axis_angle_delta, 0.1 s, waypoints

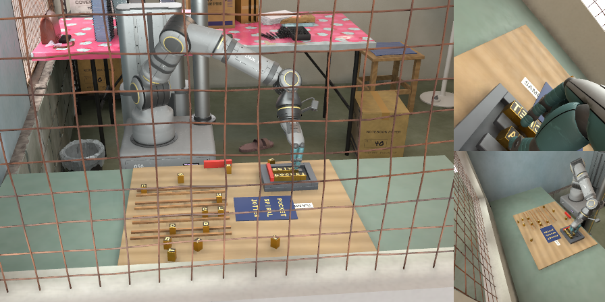R 379 388 64, 0 -1 -100, 100 -1 0, 8, tips 13 25 104, 13 54 105, 6 38 53. Base. Camera 1624 114 743, -89 7 -45, 8 100 -1

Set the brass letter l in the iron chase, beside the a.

position: 3.7 -1.2 1.8; rotation: -0.38 -0.32 0.87 7.5; gripper: 1.1; thumb: 0.0 -0.3 0.0; index: 0.0 0.4 0.0; middle: 0.0 -0.1 0.6
base: 0.0 0.0 0.0
